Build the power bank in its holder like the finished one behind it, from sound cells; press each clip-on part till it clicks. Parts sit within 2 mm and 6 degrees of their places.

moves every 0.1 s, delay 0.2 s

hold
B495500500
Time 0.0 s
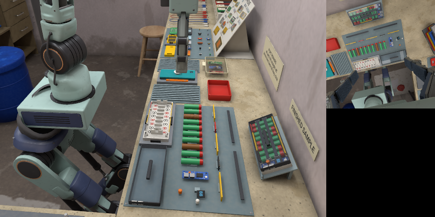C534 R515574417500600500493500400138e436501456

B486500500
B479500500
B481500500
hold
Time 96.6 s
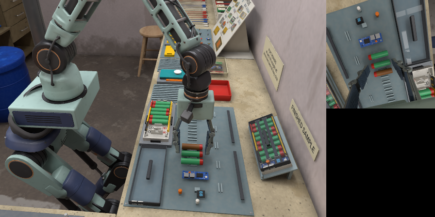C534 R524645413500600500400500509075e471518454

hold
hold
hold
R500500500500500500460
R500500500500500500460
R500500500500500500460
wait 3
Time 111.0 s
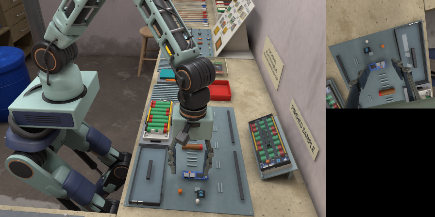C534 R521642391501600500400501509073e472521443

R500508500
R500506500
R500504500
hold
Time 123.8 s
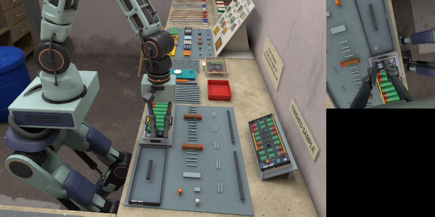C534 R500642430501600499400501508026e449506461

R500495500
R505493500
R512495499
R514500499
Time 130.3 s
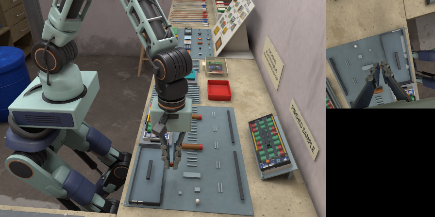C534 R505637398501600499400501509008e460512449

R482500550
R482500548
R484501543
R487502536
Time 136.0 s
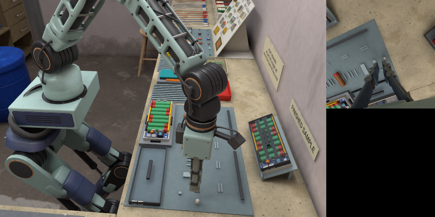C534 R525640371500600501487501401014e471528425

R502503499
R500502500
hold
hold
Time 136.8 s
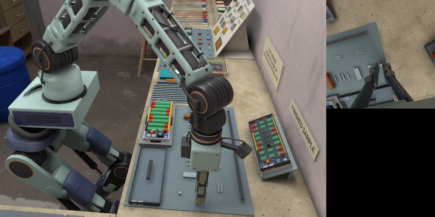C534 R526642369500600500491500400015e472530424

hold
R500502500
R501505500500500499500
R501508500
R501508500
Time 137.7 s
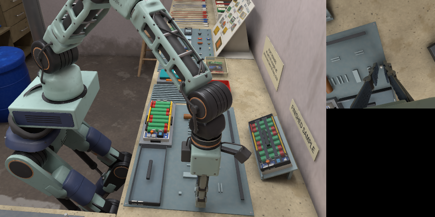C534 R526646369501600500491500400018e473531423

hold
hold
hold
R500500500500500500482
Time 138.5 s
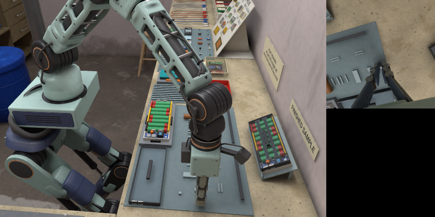C534 R526646369501600500491501400008e473531423

hold
R500499500
R500495500
R500490500
R499485502
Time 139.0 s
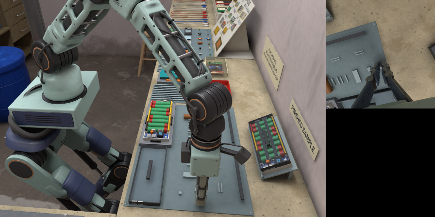C534 R526645369501600500491501400007e472531423

R498482505
R496485512
R494490520
R490495531
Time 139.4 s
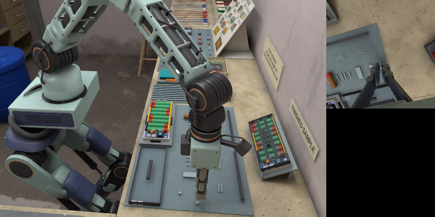C534 R525638372501600500491500400007e470526426

R487498539
R485499546
R484500549500499501500
R483500552
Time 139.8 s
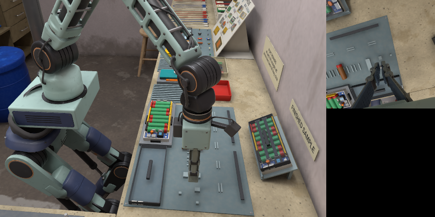C534 R521637386501600500491500400007e464518436

R483500551
R483500551
R484500548
R486501542
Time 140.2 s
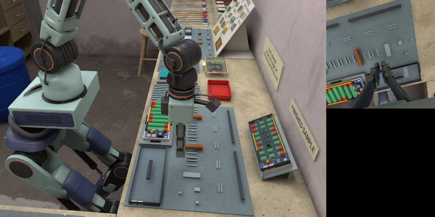C534 R513637408501600499492499400007e455510447

R489502535
R492503525
R495503517500499501500
R498502509
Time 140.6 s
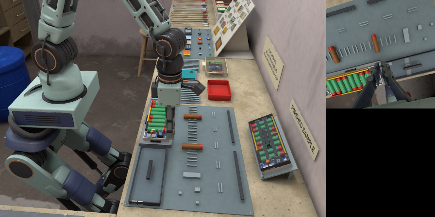C534 R507638425501600499492499400007e449506453

R499501504
hold
hold
hold
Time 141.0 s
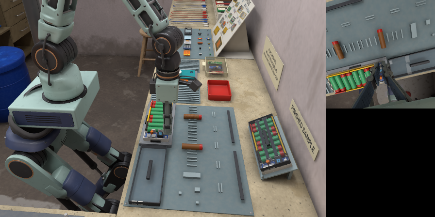C534 R505638429500600499493499400007e449506454

R500504499501500499500
R501507499
R501507499
R501506500
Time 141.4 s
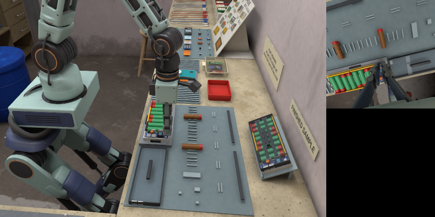C534 R506640429501600500493500400007e450506453

R500505500
R500503500
R500502500
hold
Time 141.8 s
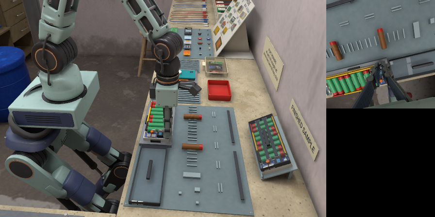C534 R506642429501600500493500400007e451507453

hold
R500505500
R500508500
R500509500
hold
R500505500
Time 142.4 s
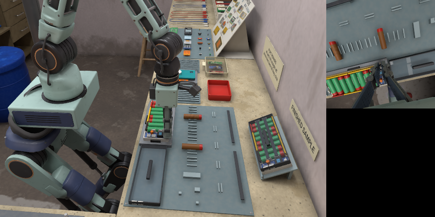C534 R506642429501600500493500400007e452507453

R500502500
R500501500
hold
hold
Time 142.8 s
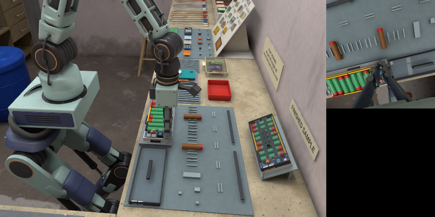C534 R506642429501600500493500400007e451507453

R500501500500500500510
hold
hold
hold
R500498500
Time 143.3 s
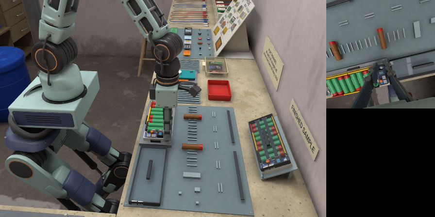C534 R506642429501600500493500400017e451507453

R500495500
R501492499500501500500
R502489498500502500500
R506490495500506500500
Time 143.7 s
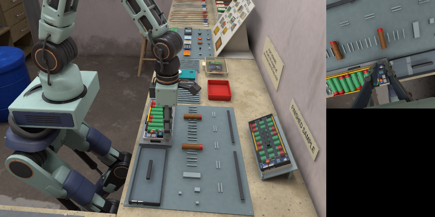C534 R506640429501600500492500400017e450507453

R512495491500511500500
R520499486500518500500
R528500480500526500500
R535500474500532500500e532516497
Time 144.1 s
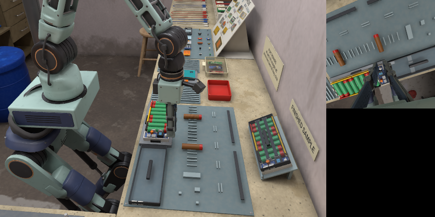C534 R513637424501600500470500405017e453508453

R539500471500536500500e536520497
R542500470500539500500
R544500468500540499500
R543501469499540499500
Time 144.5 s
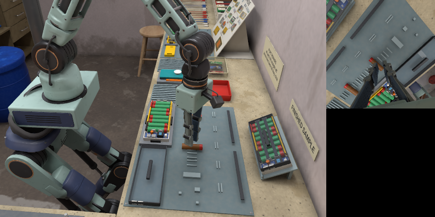C534 R528637413500600500428500430017e468517451

R542503469499539499500
R538506473499535499500
R533509475499531499500
R525511482499524499500
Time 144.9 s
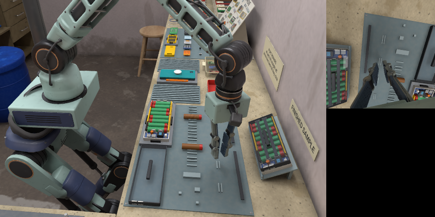C534 R547639400500600500402500481017e483531447

R517511488500516499500
R510508492500509499500
R505506496499504499500
R501503499499501499500
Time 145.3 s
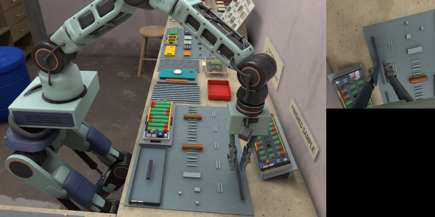C534 R555643394500600500400500508017e490541443

hold
hold
hold
R500503501
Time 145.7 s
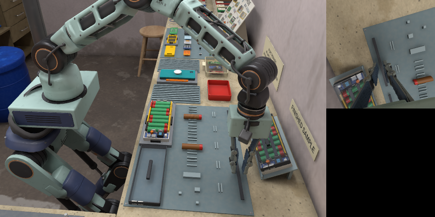C534 R555644393500600499400501509017e491541444

R501507501
R501508500
R500507500
R500505500
hold
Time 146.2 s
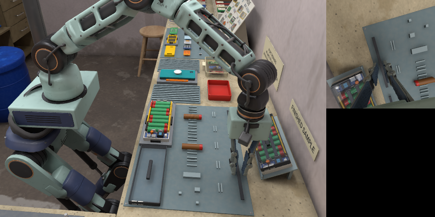C534 R555647394500600499400500509017e491542443

hold
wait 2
R499500500500500500482
hold
R500500500
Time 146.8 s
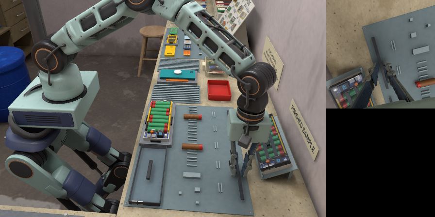C534 R556647394500600499400501509017e491543443

hold
hold
hold
R500498500
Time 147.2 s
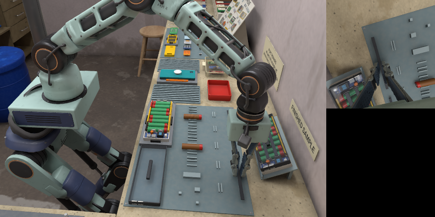C534 R555647394500600499400501509008e491543443

R500493500
R499487501
R498482502
R494482506
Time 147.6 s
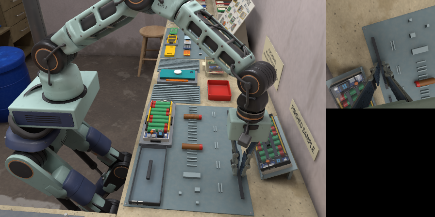C534 R555645394501600499400501509008e491541444

R489485512
R483491520
R476496527
R469499533
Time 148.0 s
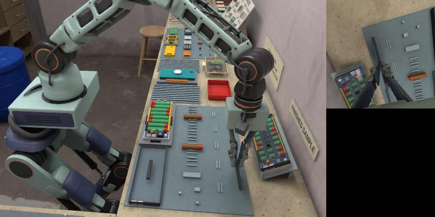C534 R552638398501600499400501509008e486533448

R465499537
R464500540
R464500540
R463500541
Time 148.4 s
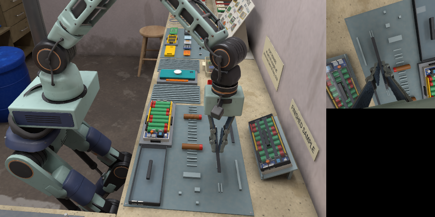C534 R536638415501600499400502509008e474521458

R463500541
R463500541
R463500540
R464500539
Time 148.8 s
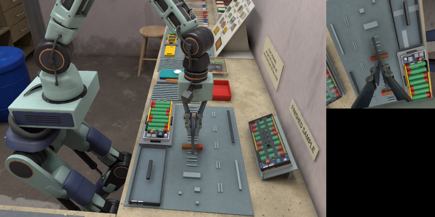C534 R519638433501600499400501509008e460511466

R464500539
R468500535
R473501530
R478502524
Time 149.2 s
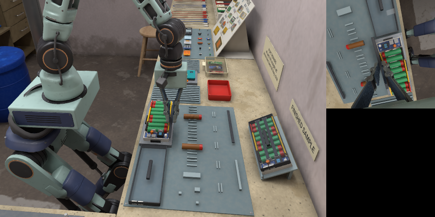C534 R505638447501600498400501509008e445504469

R485502517
R491502510
R496501504
hold
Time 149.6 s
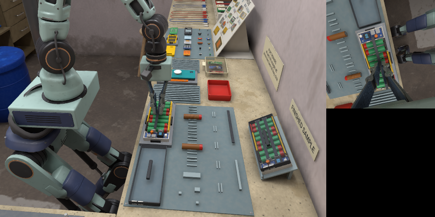C534 R496639457501600499400501509008e438503468

R500500501
hold
hold
hold
R500501499
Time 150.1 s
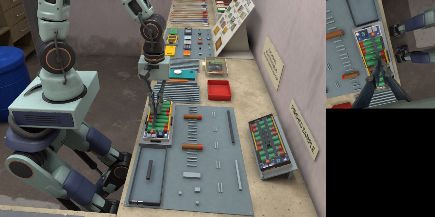C534 R495639457500600499400500509008e438503468

R500503499
R500504500
R500504500
R500503500
R500502500
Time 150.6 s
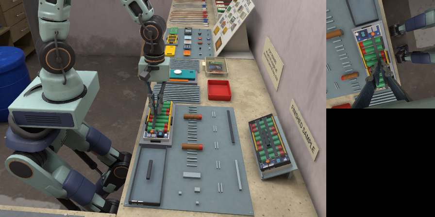C534 R495640457500600499400500508008e440503469

hold
hold
R500501500500500500510
R500501500500500500505
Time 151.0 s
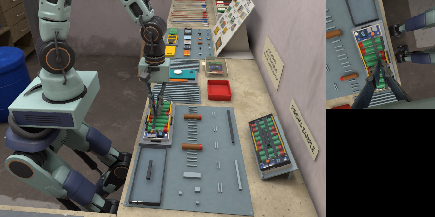C534 R495641457500600499400500509008e440503469

hold
hold
R500500500
R500497500
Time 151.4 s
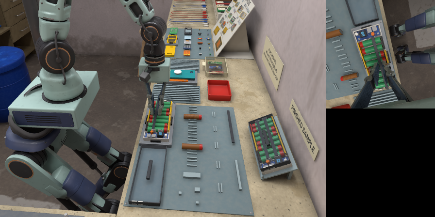C534 R495641457500600499400500509012e440503469

R501494500
R506495499
R510498499
R508501499
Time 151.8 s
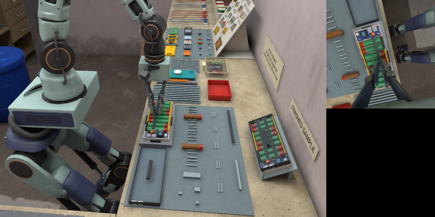C534 R497639457500600499400500508013e439503469

R503504500
R501507500
R500509500
R500509500
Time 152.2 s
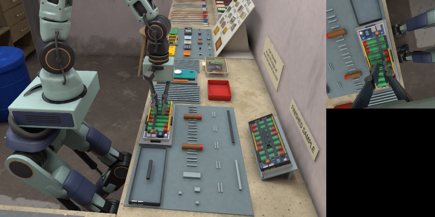C534 R499640457500600499400500509013e442504470

R501508500
R502504500
R502501500
R501501500
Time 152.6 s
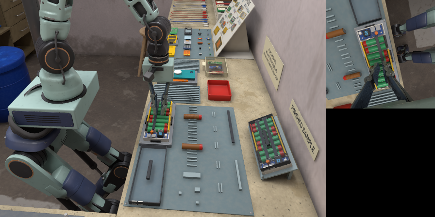C534 R498640457499600499400499509013e443504470

R500501500
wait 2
R501498500500500499505
R503494500
R508490499
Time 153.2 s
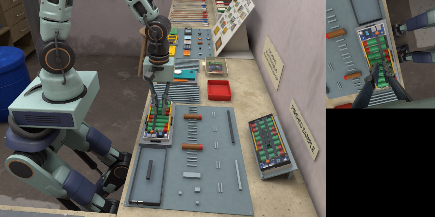C534 R499640457500600499400500509013e442504470

R515489497
R525492496
R536497495
R545500493
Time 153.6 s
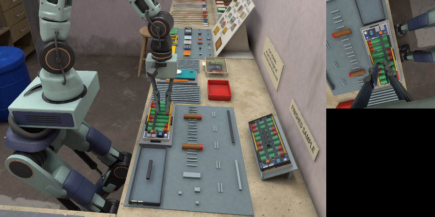C534 R506635456501600499400501509018e444504470

R551500492e539519511
R553500491
R554501492
R554502491
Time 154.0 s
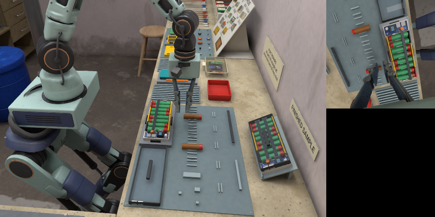C534 R527635453500600499400500509018e461512474

R554505491
R548510492
R539514494
R528514496
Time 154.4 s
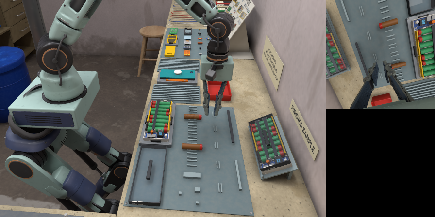C534 R550638450499600499400499509018e478525474

R519513497
R510509499
R504505499
R501502500
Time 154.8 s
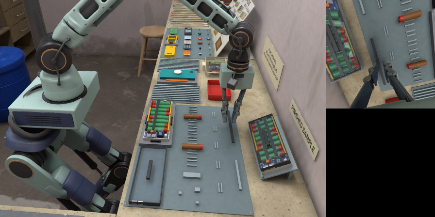C534 R559643448500600499400500509018e486532473

hold
hold
hold
R500503500
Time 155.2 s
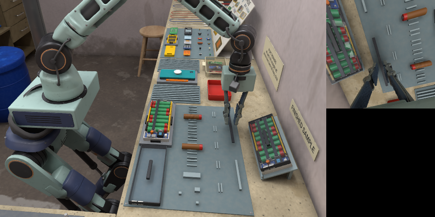C534 R560644448501600499400501509018e486533473

R500507500
R500508500
R500507500
R500505500
hold
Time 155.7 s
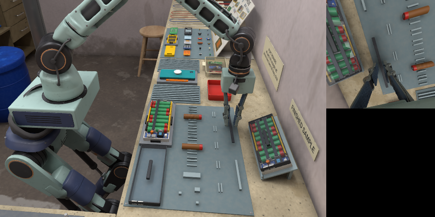C534 R560646448501600499400501509018e487534473

hold
hold
hold
R500500500500500500482
hold
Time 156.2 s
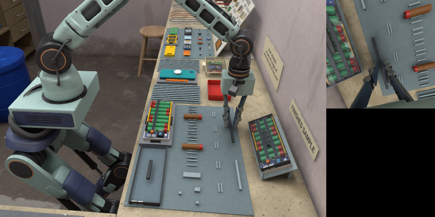C534 R560647448501600499400501509018e487534473

hold
hold
hold
hold
